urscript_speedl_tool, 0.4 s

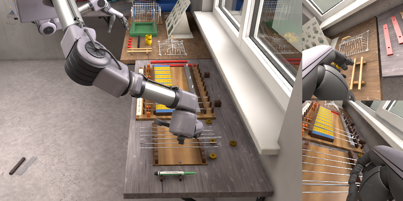R 107 674 802, -7 97 21, 47 -16 87, 0, tips 15 39 108, 21 50 110, 5 44 68, -11 40 61, -27 38 55. L -207 553 1684, 0 100 0, -86 0 -50, 96, tips 15 12 123, 26 -105 124, 5 -106 125, -16 -106 122, -40 -102 103. Base. Camera 743, -1 53 85, 100 1 0

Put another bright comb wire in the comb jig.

speedl(in_tool([0.104, 0.232, 0.007, 0.07, 0.01, 0.03]), a=5) # right
rq_move(255) # right
set_thumb([0.000, 0.000, 0.000]) # right
set_index([0.000, 0.000, 0.000]) # right
set_middle([0.000, 0.000, 0.000]) # right
set_ring([0.000, 0.000, 0.000]) # right
set_little([0.000, 0.000, 0.000]) # right
speedl(in_tool([0.000, 0.000, 0.000, 0.00, 0.00, 0.00]), a=5) # left
rq_move(0) # left
set_thumb([0.000, 0.000, 0.000]) # left
set_index([0.000, 0.000, 0.000]) # left
set_middle([0.000, 0.000, 0.000]) # left
set_ring([0.000, 0.000, 0.000]) # left
set_little([0.000, 0.000, 0.000]) # left
set_base([0.000, 0.000, 0.000])
